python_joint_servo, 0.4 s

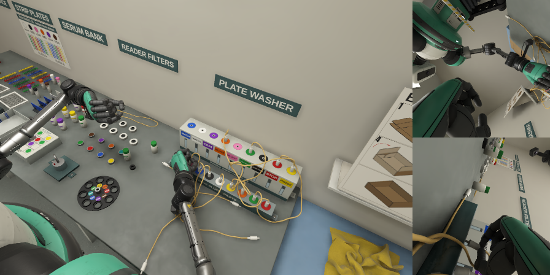R joints 26 27 -55 92 -29 -17 -7, 566 -8 74, 94 -8 -32, 12 99 10, 0, tips 17 38 107, 19 53 109, 7 46 63, -10 43 56, -22 42 51. L joints 20 36 -1 88 131 -93 -167, 463 189 278, 54 -84 10, 84 54 0, 6, tips 17 -32 106, 18 -62 108, 6 -44 74, -10 -40 66, -21 -39 59. Torso joints 352. Base. Camera 77 -306 754, 63 32 -70, 51 -86 7
right.servo_j([0.458, 0.465, -0.959, 1.611, -0.508, -0.305, -0.131])
right.gripper.move(0.000)
right.move_thumb(0.017, 0.038, 0.107)
right.move_index(0.019, 0.053, 0.109)
right.move_middle(0.007, 0.046, 0.063)
right.move_ring(-0.010, 0.043, 0.056)
right.move_little(-0.022, 0.042, 0.051)
left.servo_j([0.353, 0.620, -0.025, 1.527, 2.288, -1.626, -2.923])
left.gripper.move(0.006)
left.move_thumb(0.017, -0.032, 0.106)
left.move_index(0.018, -0.062, 0.108)
left.move_middle(0.006, -0.044, 0.074)
left.move_ring(-0.010, -0.040, 0.066)
left.move_little(-0.021, -0.039, 0.059)
torso.move(0.352)
base.move(0.000, 0.000, 0.000)

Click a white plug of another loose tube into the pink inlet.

right.servo_j([0.428, 0.473, -0.954, 1.644, -0.522, -0.319, -0.133])
right.move_thumb(0.018, 0.044, 0.104)
right.move_index(0.020, 0.047, 0.105)
right.move_middle(0.007, 0.044, 0.069)
right.move_ring(-0.010, 0.041, 0.061)
right.move_little(-0.021, 0.040, 0.055)
left.servo_j([0.354, 0.620, -0.025, 1.527, 2.288, -1.626, -2.923])
left.move_thumb(0.018, -0.032, 0.106)
left.move_index(0.018, -0.062, 0.107)
left.move_ring(-0.010, -0.039, 0.066)
